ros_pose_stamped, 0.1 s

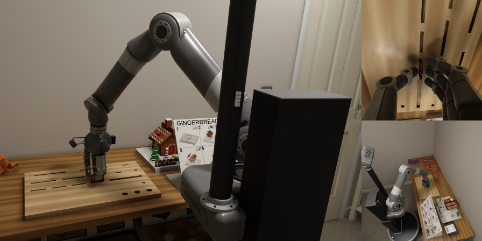R 503 378 58, 10 1 -100, 99 10 10, 17, tips 0 -21 176, 30 19 178, 0 19 179, -30 19 178. Base. Camera -630 497 594, 90 -36 -26, -35 -93 7
pose: {position: {x: 0.5026, y: 0.3780, z: 0.0584}, orientation: {x: 0.670, y: 0.741, z: 0.035, w: 0.034}}
gripper: {position: 0.0175}
thumb: {thumb_x: 0.0000, thumb_y: -0.0214, thumb_z: 0.1760}
index: {index_x: 0.0303, index_y: 0.0187, index_z: 0.1783}
middle: {middle_x: 0.0000, middle_y: 0.0193, middle_z: 0.1786}
ring: {ring_x: -0.0303, ring_y: 0.0191, ring_z: 0.1784}
base: {forward: 0.0000, left: 0.0000, turn_left: 0.000}

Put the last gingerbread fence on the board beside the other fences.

pose: {position: {x: 0.5027, y: 0.3781, z: 0.0560}, orientation: {x: 0.670, y: 0.740, z: 0.036, w: 0.034}}
gripper: {position: 0.0169}
thumb: {thumb_x: 0.0000, thumb_y: -0.0211, thumb_z: 0.1759}
index: {index_x: 0.0303, index_y: 0.0188, index_z: 0.1782}
middle: {middle_x: 0.0000, middle_y: 0.0198, middle_z: 0.1786}
ring: {ring_x: -0.0303, ring_y: 0.0194, ring_z: 0.1783}
